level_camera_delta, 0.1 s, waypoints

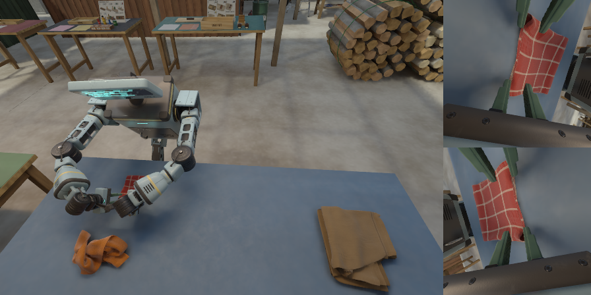R -558 898 528, 29 77 57, -8 61 -79, 24. L -450 900 518, -15 79 59, 7 -59 80, 24. Base. Camera 1736, -3 72 69, 100 4 0

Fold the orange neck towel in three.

R495487496488500501508 L504488496489500501508
